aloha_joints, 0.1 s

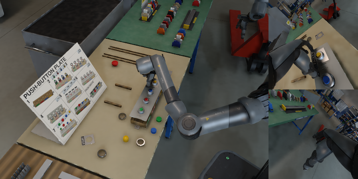R joints 75 120 -72 123 -106 77 -100, 442 -430 152, 0 0 -100, 58 -82 0, 96, tips 17 -13 122, 29 106 123, 6 107 125, -18 107 121. L joints 42 57 -28 94 87 -74 -29, 626 230 66, 0 1 -100, -49 87 1, 33, tips 17 -13 110, 27 -80 111, 6 -45 64, -14 -43 56. Torso joints 619. Base. Camera 20 1018 991, 48 -52 -71, -74 -67 0
[0.740, 0.993, -0.485, 1.646, 1.516, -1.287, -0.501, 0.34, 0.017, -0.013, 0.110, 0.027, -0.080, 0.111, 0.006, -0.045, 0.064, -0.014, -0.043, 0.056, 1.309, 2.097, -1.252, 2.140, -1.846, 1.342, -1.740, 1.00, 0.017, -0.013, 0.122, 0.029, 0.106, 0.123, 0.006, 0.107, 0.125, -0.018, 0.107, 0.121, 0.619, 0.000, 0.000, 0.000]

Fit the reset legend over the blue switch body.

[0.759, 1.009, -0.473, 1.671, 1.511, -1.302, -0.437, 0.40, 0.018, -0.009, 0.115, 0.027, -0.084, 0.117, 0.006, -0.043, 0.071, -0.014, -0.042, 0.061, 1.309, 2.097, -1.252, 2.140, -1.846, 1.341, -1.740, 1.00, 0.017, -0.013, 0.122, 0.029, 0.106, 0.124, 0.006, 0.107, 0.125, -0.018, 0.107, 0.121, 0.619, 0.000, 0.000, 0.000]
